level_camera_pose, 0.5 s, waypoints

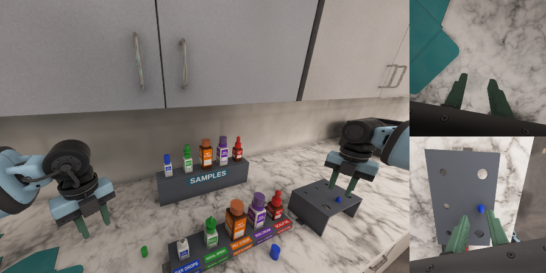R 467 332 381, 0 100 -1, 60 -1 -80, 31. L -293 355 264, 0 100 1, 62 -1 78, 35. Base. Camera 474, 0 34 94, 100 0 0
R617583345500600499560499420031 L427589316500600501562499578035 B500500500

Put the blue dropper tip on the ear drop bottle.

R618592344
